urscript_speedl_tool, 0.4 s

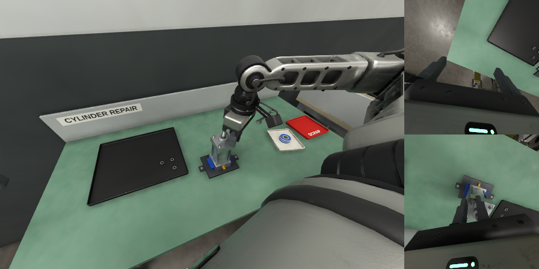R 105 320 294, 0 100 0, -61 0 -79, 20. L -409 224 77, 0 100 0, 84 0 54, 110. Base. Head -33 45. Camera 477, 0 71 71, 100 0 0

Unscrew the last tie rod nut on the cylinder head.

speedl(in_tool([-0.003, 0.009, 0.000, 0.00, -0.01, 1.79]), a=5) # right
rq_move(209) # right
speedl(in_tool([0.000, 0.000, 0.000, 0.00, 0.00, 0.00]), a=5) # left
rq_move(0) # left
set_base([0.000, 0.000, 0.000])
set_head([0.00, 0.00])
